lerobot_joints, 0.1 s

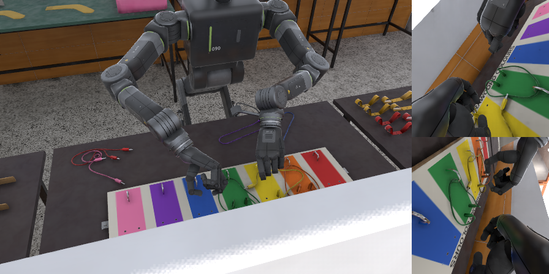R joints 83 42 -69 68 90 -40 -77, 736 -255 86, 69 -15 -71, 22 98 0, 13, tips 18 27 106, 18 67 108, 7 44 74, -10 40 66, -22 39 59. L joints 83 4 -71 64 36 -59 32, 691 -71 69, 26 2 -97, -86 47 -22, 12, tips 17 -28 106, 17 -66 108, 7 -43 74, -10 -40 66, -21 -39 59. Torso joints 191. Base. Camera 1251 -389 748, -74 19 -65, 26 96 -1
{"right_j1.pos": 82.6, "right_j2.pos": 42.0, "right_j3.pos": -69.3, "right_j4.pos": 67.8, "right_j5.pos": 89.8, "right_j6.pos": -39.9, "right_j7.pos": -76.6, "right_grip.pos": 13, "right_thumb_x.pos": 17.9, "right_thumb_y.pos": 27.5, "right_thumb_z.pos": 106.1, "right_index_x.pos": 17.5, "right_index_y.pos": 66.6, "right_index_z.pos": 107.6, "right_middle_x.pos": 6.5, "right_middle_y.pos": 43.8, "right_middle_z.pos": 74.1, "right_ring_x.pos": -10.0, "right_ring_y.pos": 40.0, "right_ring_z.pos": 66.0, "right_little_x.pos": -21.6, "right_little_y.pos": 39.3, "right_little_z.pos": 59.4, "left_j1.pos": 82.8, "left_j2.pos": 3.8, "left_j3.pos": -70.5, "left_j4.pos": 64.2, "left_j5.pos": 35.7, "left_j6.pos": -58.6, "left_j7.pos": 32.1, "left_grip.pos": 12, "left_thumb_x.pos": 17.2, "left_thumb_y.pos": -28.0, "left_thumb_z.pos": 106.4, "left_index_x.pos": 17.4, "left_index_y.pos": -66.1, "left_index_z.pos": 108.1, "left_middle_x.pos": 6.5, "left_middle_y.pos": -43.0, "left_middle_z.pos": 74.4, "left_ring_x.pos": -9.8, "left_ring_y.pos": -40.3, "left_ring_z.pos": 65.9, "left_little_x.pos": -21.4, "left_little_y.pos": -39.1, "left_little_z.pos": 59.5, "t1.pos": 191.1, "forward.pos": 0.0, "left.pos": 0.0, "turn_left.pos": 0.0}

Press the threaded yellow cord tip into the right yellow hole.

{"right_j1.pos": 82.6, "right_j2.pos": 42.0, "right_j3.pos": -69.3, "right_j4.pos": 67.8, "right_j5.pos": 89.8, "right_j6.pos": -39.9, "right_j7.pos": -76.6, "right_grip.pos": 13, "right_thumb_x.pos": 17.9, "right_thumb_y.pos": 27.3, "right_thumb_z.pos": 106.2, "right_index_x.pos": 17.5, "right_index_y.pos": 66.7, "right_index_z.pos": 107.6, "right_middle_x.pos": 6.5, "right_middle_y.pos": 43.8, "right_middle_z.pos": 74.3, "right_ring_x.pos": -10.0, "right_ring_y.pos": 39.9, "right_ring_z.pos": 66.0, "right_little_x.pos": -21.4, "right_little_y.pos": 39.3, "right_little_z.pos": 58.9, "left_j1.pos": 80.9, "left_j2.pos": 3.9, "left_j3.pos": -67.3, "left_j4.pos": 64.5, "left_j5.pos": 35.1, "left_j6.pos": -59.8, "left_j7.pos": 39.4, "left_grip.pos": 12, "left_thumb_x.pos": 17.2, "left_thumb_y.pos": -28.1, "left_thumb_z.pos": 106.3, "left_index_x.pos": 17.4, "left_index_y.pos": -66.2, "left_index_z.pos": 108.1, "left_middle_x.pos": 6.5, "left_middle_y.pos": -43.1, "left_middle_z.pos": 74.5, "left_ring_x.pos": -9.8, "left_ring_y.pos": -40.3, "left_ring_z.pos": 66.0, "left_little_x.pos": -21.0, "left_little_y.pos": -39.1, "left_little_z.pos": 58.9, "t1.pos": 191.1, "forward.pos": 0.0, "left.pos": 0.0, "turn_left.pos": 0.0}
